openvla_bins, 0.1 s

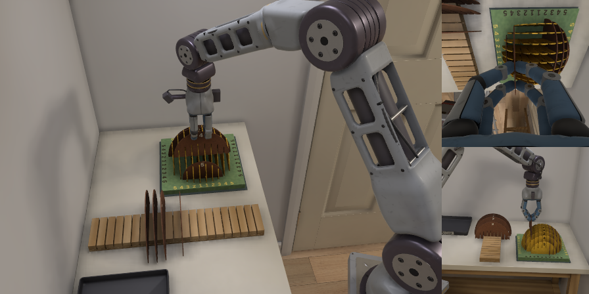R -55 -38 1125, -1 74 67, -13 -66 74, 0, tips 18 -7 146, 18 6 146, -18 6 146, -18 -7 146. Base. Camera 854, 0 -77 -64

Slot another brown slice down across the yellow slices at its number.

128 133 132 128 128 128 0 128 128 128 128 128 128 128 128 128 128 128 128 128 128 128
